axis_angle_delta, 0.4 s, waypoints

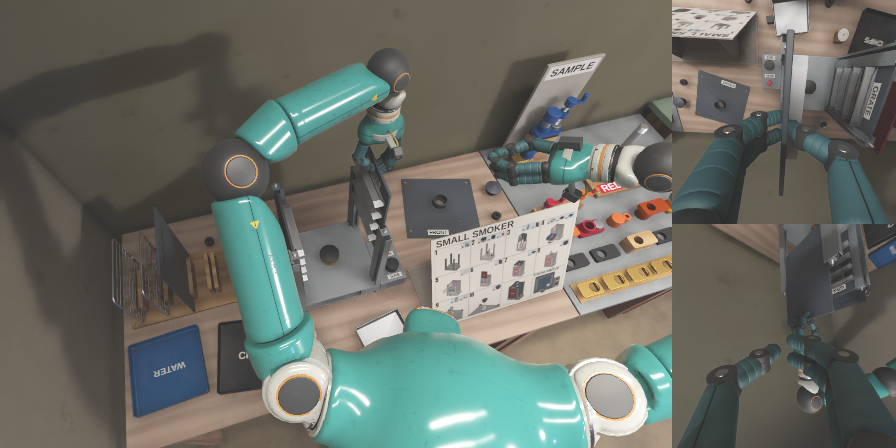R 419 -101 552, 44 75 -49, -87 50 -1, 6, tips 0 -12 145, 12 11 146, -12 11 147. L 467 115 447, -3 -1 -100, -34 94 0, 0, tips 0 9 144, 12 -7 147, -12 -7 146. Base. Camera -69 170 1109, 51 3 -86, 6 -100 1

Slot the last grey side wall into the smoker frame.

right position: 0.0 0.0 0.0; gripper: 0.6; index: 0.0 0.0 0.0; middle: 0.0 0.0 0.0
left position: -0.1 0.1 -7.9; rotation: 0.24 0.95 0.18 0.2; gripper: 0.0; thumb: 0.0 -3.1 -2.1; index: 0.0 2.7 -1.5; middle: 0.0 2.7 -1.6
